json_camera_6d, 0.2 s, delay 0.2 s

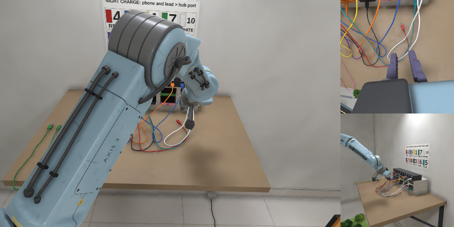R 51 -24 840, -19 32 93, 97 -9 23, 23. Camera 609, 5 -83 -56
{"arm": {"position": [0.051, -0.024, 0.840], "rotation": [-0.157, -0.943, 0.293, 0.969, -0.090, 0.229], "gripper": 0.023}}

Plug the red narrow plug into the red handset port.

{"arm": {"position": [0.038, -0.005, 0.901], "rotation": [-0.156, -0.945, 0.289, 0.969, -0.088, 0.233], "gripper": 0.023}}
